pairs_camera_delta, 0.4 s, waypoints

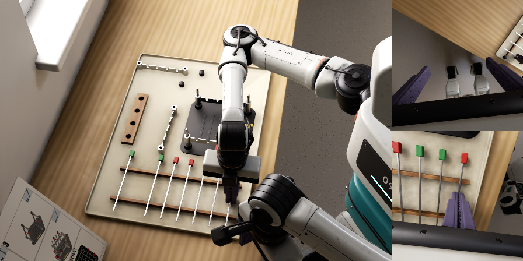R 88 166 1422, 4 60 80, 98 14 -15, 3. L 125 256 1047, 4 60 80, -44 -71 55, 128. Camera 1260, -4 -60 -80

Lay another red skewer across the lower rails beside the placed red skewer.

R: position x=-3 y=-55 z=-68 rotation rx=-0.1 ry=+0.0 rz=+0.0 grip=-3 | L: rotation rx=+0.0 ry=+0.0 rz=-0.1
